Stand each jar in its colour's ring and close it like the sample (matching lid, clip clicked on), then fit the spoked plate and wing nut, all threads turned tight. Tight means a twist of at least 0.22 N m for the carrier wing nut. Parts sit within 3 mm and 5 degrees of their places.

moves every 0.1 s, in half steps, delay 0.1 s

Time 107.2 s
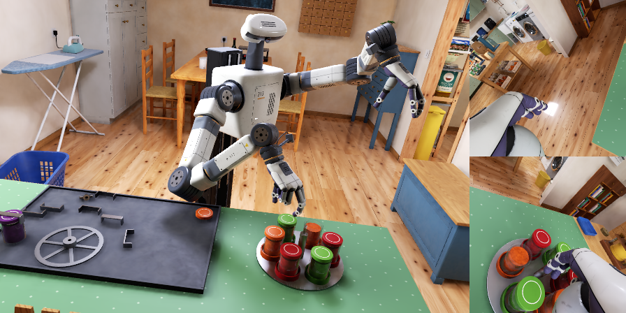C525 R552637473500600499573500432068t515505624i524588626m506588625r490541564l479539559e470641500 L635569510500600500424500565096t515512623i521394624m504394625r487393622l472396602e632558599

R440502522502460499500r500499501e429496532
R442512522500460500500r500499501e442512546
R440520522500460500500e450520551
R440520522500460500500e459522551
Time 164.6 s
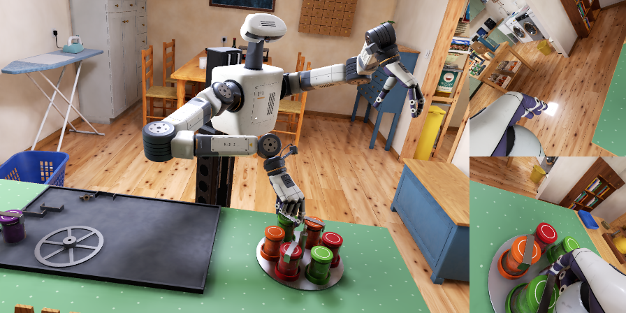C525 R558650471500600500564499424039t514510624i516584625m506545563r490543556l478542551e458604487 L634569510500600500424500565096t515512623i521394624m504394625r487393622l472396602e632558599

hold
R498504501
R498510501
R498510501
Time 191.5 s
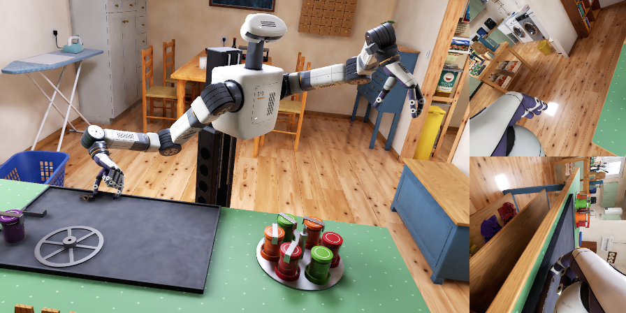C525 R406668513491571430599500487039t514510624i515585626m506543572r490540563l479539557e446650595 L634569510500600500424500565096t515512623i521394624m504394625r487393622l472396602e632558599

R498502501i503469494m500500497r500500497
Rm500500497r500500497l500500498
Rm500500497r500500497l500500498
R500500500
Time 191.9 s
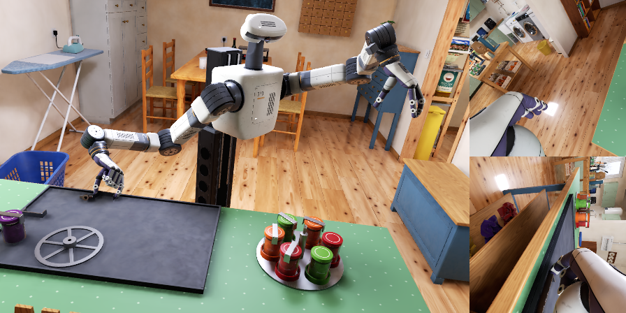C525 R406668513491571430599499487039t513510624i514584625m506543568r490540560l479540554e446650595 L634569510500600500424500565096t515512623i521394624m504394625r487393622l472396602e632558599

R511486491504502500500m500500497r500501497l500501498
R530466478509504500500
R556458458514508498500
R580464443520510496500m500501498r499501499l500501499
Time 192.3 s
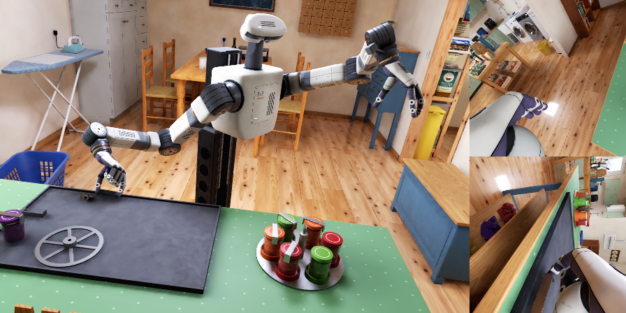C525 R412663509489575435599500484039t514510624i515584625m506543565r490541557l478541552e445650595 L634569510500600500424500565096t515512623i521394624m504394625r487393622l472396602e631558599

R591474433524512494500
R594478430524514494500e489510461
R595482429524514494500e483510448
R596482426525514493500e479506437
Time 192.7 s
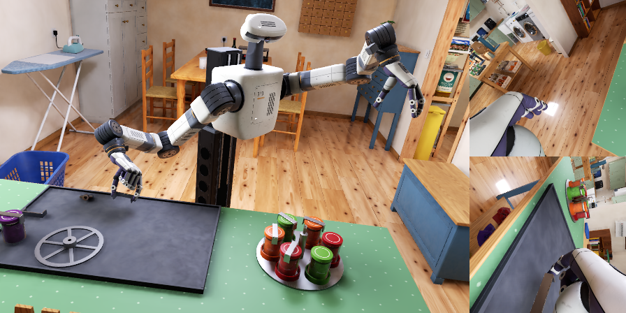C525 R428659498487584448597500476039t514510624i515584625m506544563r490542556l478542551e444651591 L634569510500600500424500565096t515512623i521394624m504394625r487393622l472396602e631558599

R597484428525514491500e475502428
R595484429525514491500e475500419
R594484432524514489500
R596482431524514489500
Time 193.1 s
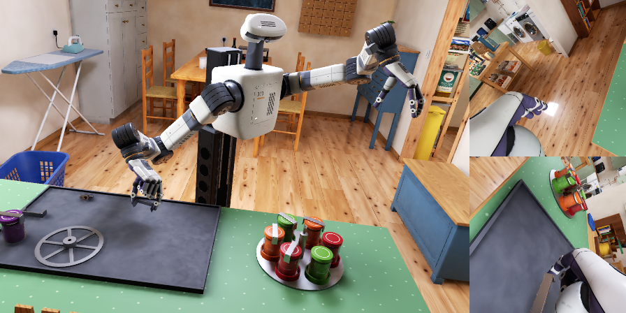C525 R449656484487593465594501467039t514510624i515584625m506544563r490542556l478542551e439652576 L634569510500600500424500565096t515512623i521394624m504394625r487393622l472396602e632558599

R595484433524514489500
R598484434524514489500
R599484436525516487500
R599484438524516485500
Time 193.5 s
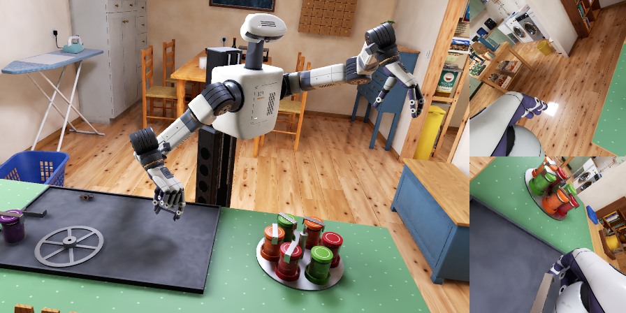C525 R471653469492599486590501456039t514510624i515584625m506544563r490542556l478542551e435648549 L634569510500600500424500565096t515512623i521394624m504394625r487393622l472396602e632558599

R600484440524516485500
R601484442522516486500
R603482445524516485500
R603484447523514483500
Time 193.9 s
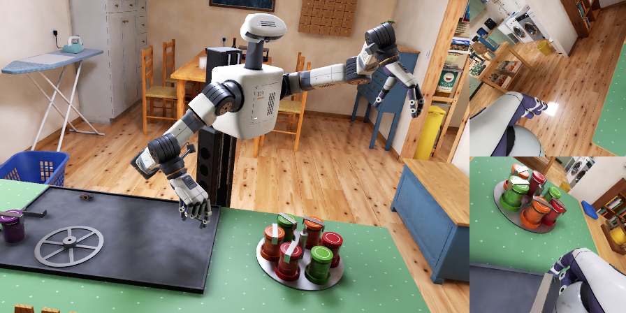C525 R490650459500600502585501448039t514510624i515584625m506544563r490542556l478542551e438645533 L634569510500600500424500565096t515512623i521394624m504394625r487393622l472396602e632558599

R605484451522516481500
R606484453522516481500
R606484457521516479500
R608484458521516479500e552486435
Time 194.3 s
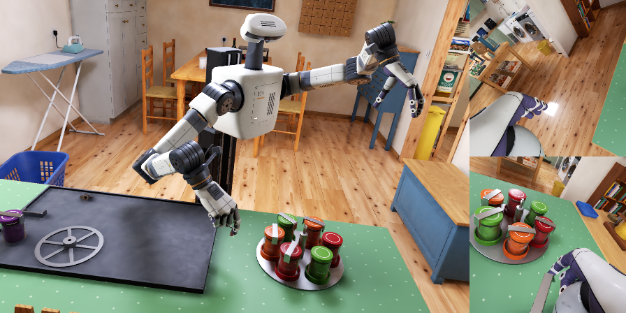C525 R512647450512598518579501439039t514510624i515584625m506544563r490542556l478542551e445639516 L634569510500600500424500565096t515512623i521394624m504394625r487393622l472396602e632558599

R610486462521516479500e559492441
R611484464521516478500e565496449
R612484466520516476500
R611484468520516476500
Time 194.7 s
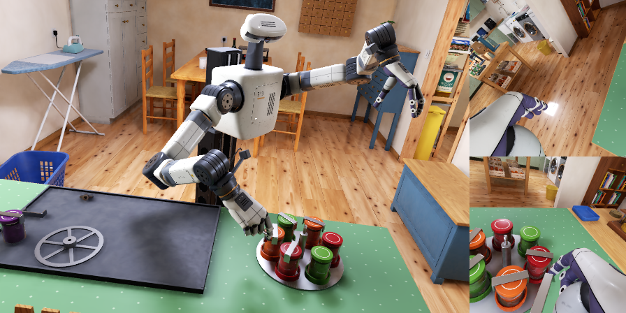C525 R535643443528591531572501430039t514510624i515584625m506544563r490542556l478542551e456636503 L634569510500600500424500565096t515512623i521394624m504394625r487393622l472396602e631558599

R611486468518516477500
R612488467518516477500t501530495m500501499r500501499
R613494469517516475500
R608502472517516475500
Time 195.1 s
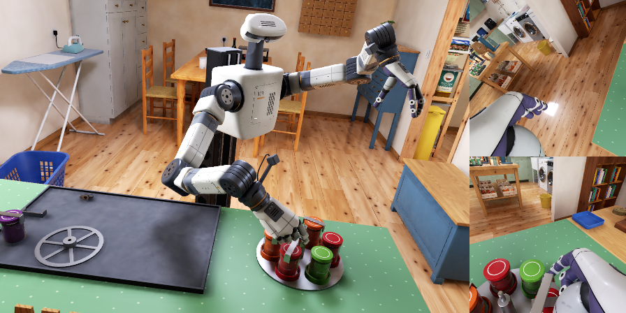C525 R558640437545580539564501423040t514510625i515584625m506545563r490542556l478542551e473637496 L634569510500600500424500565096t515512623i521394624m504394625r487393622l472396602e632558599

R584520478513514481500
R555536486508508488500
R528532494503504492500
R511514500
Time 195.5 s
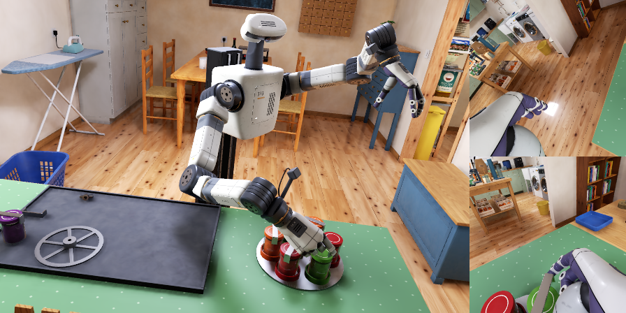C525 R574645433557571541558501418040t513510624i515584625m506545562r490543556l478542551e487640495 L634570510500600500424500565096t515512623i521394624m504394625r487393622l472396602e632558599

hold
hold
hold
R499516503
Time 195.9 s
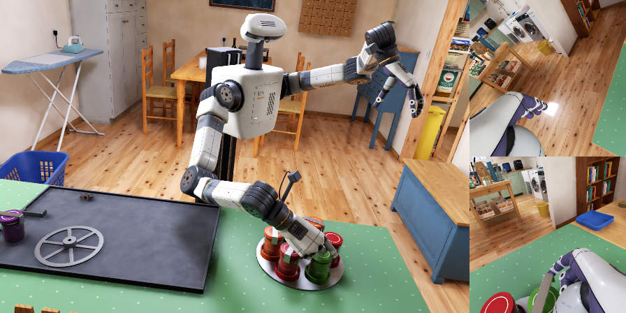C525 R575645433558570541557500418040t513510624i515584625m506545562r490543556l478542551e488641496 L634569510500600500424500565096t515512623i521394624m504394625r487393622l472396602e632558599

R501530506
R501536506
R501528502498500501500
R500516500
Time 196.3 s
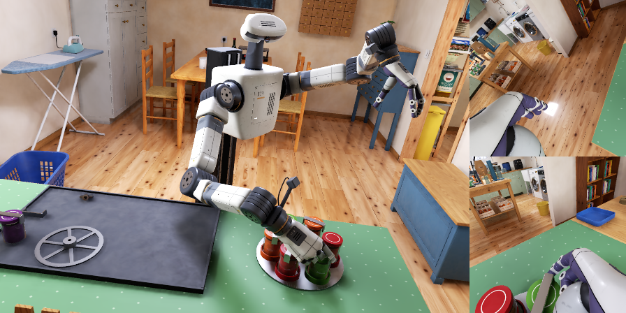C525 R575651434558571541557500418040t513510624i515584625m506545562r490543556l478542551e487643497 L634569510500600500424500565096t515512623i521394624m504394625r487393622l472396602e632558599

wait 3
R501504502t501523497i502477497
Rt500508500i500492500
Rt500499500i500501500
R500504500t500497500i500503500
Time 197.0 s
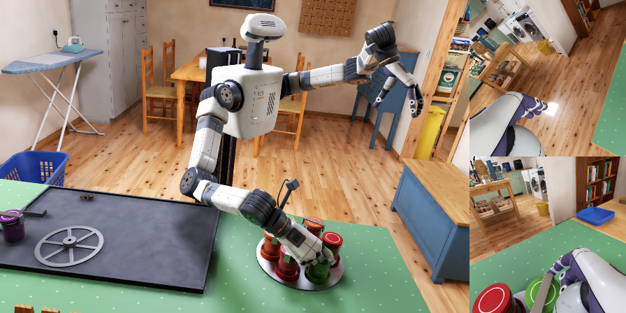C525 R575652434558571540557500418041t514509625i515585625m506545562r490543556l478542551e487644498 L634569510500600500424500565096t515512623i521394624m504394625r487393622l472396602e632558599

Rt500495500i500504500
Ri500503500
R500500500498500501500m500499502r500499501l500499501
R503496501491500510500m500498506r500497503l500500503
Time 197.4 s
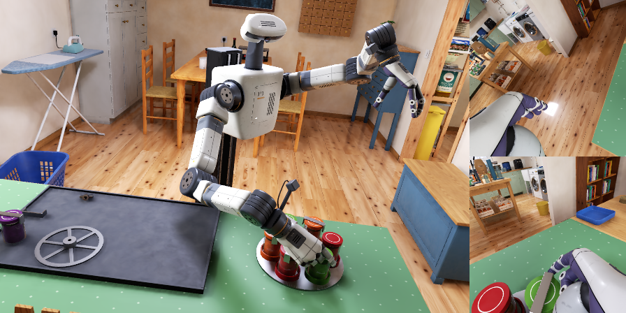C525 R575652434558571540557500418048t514504625i515589625m506545562r490543556l478542551e487644498 L634569510500600500424500565096t515512623i521394624m504394625r487393622l472396602e632558599

R503492503484500523500m500498507r500498506l501498505
R505490502480500529500m500499507r500499504l500499503
R505492502481502530500t501500500m500500506r500500503l501498504
R505492502481500530500r500501504l501499504
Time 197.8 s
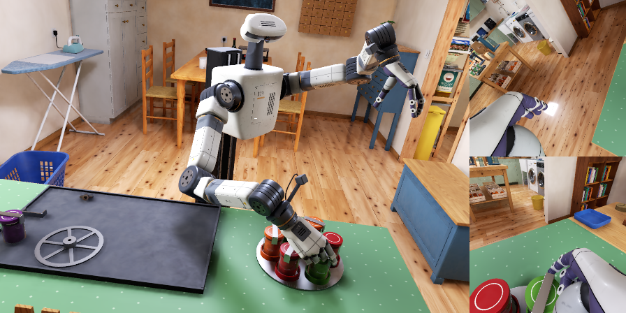C525 R575652434546583532557499418047t514504625i515589625m506543571r490540561l478540555e486641496 L634569510500600500424500565096t515512623i521394624m504394625r487393622l472396602e632558599

R506494504479500531500l501499503
R506494504479500531500r500500502l500500502
R506496504479500531500m500500501r500500502
R506498504481500530500
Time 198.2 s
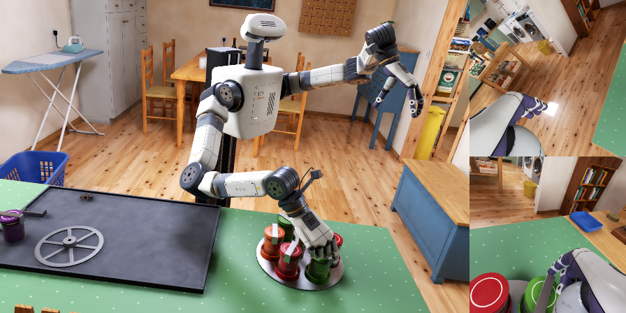C525 R575651434526595518557500418047t515504625i515589625m506543574r490540565l479539559e488637493 L634569510500600500424500565096t515512623i521394624m504394625r487393622l472396602e632558599

R506500504480500529500t500505500i500494500r500500501
R506500504480500529500t500511500i500489500
R506500504480500529500i500495500
R503498503487500519500t500504500i501495500
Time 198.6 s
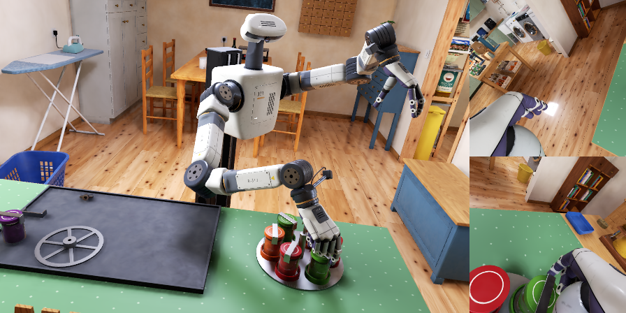C525 R576651434503600502557500418041t515508625i514585625m506543574r490540566l478539560e492633490 L634569510500600500424500565096t515512623i521394624m504394625r487393622l472396602e632558599

Rt501518498i502480498m500500497r500500498l501500498
R500500500t502531495i504465494r500500497
Rt503536493i504462491m500500497r500500497l501500497
Rt503538492i504461490m500500497r500500497
